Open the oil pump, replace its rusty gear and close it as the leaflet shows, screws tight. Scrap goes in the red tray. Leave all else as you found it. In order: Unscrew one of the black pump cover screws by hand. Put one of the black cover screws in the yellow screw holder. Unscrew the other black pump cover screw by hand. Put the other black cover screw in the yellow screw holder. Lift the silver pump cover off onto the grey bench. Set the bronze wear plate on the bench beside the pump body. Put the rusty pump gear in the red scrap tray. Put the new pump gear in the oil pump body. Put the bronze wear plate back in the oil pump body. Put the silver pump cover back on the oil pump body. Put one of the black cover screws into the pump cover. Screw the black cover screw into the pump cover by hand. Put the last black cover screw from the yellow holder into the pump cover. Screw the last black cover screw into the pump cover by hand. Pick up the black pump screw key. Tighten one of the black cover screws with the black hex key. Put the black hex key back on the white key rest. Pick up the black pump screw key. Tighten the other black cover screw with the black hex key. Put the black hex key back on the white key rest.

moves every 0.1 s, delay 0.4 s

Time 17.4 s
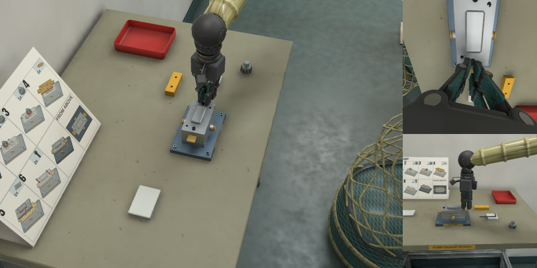C550 R500761505500600500410500543009e569678599

R493500497500458501500
R496500498500478501500
hold
hold
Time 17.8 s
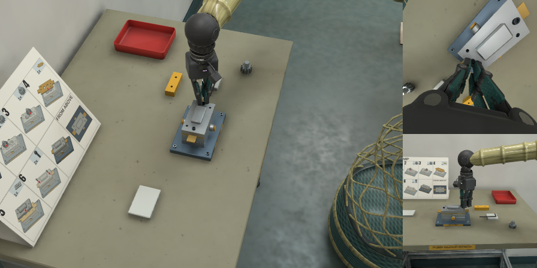C550 R496761505501600500405500468008e566686602

R503501502500522500514
R507501503500543500506
R509500502500551500500e508480499
R510499500500551500500
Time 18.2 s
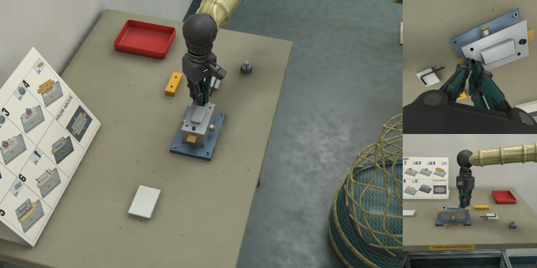C550 R495761504500600500419500442008e564690601

R510498499500551500500
R509499497500551500500
R508500495500552500500
R507499494500552500500
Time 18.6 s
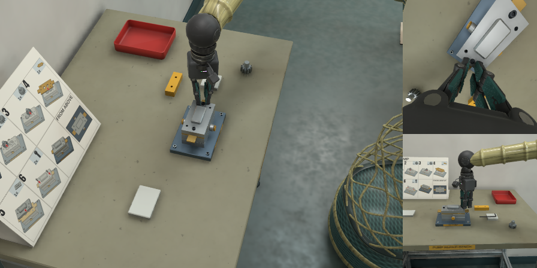C550 R498762505500600500400500499014e566685602

R506499493500548501486
R502499498500513501500
R497500504500471500500
R494500507500451499500
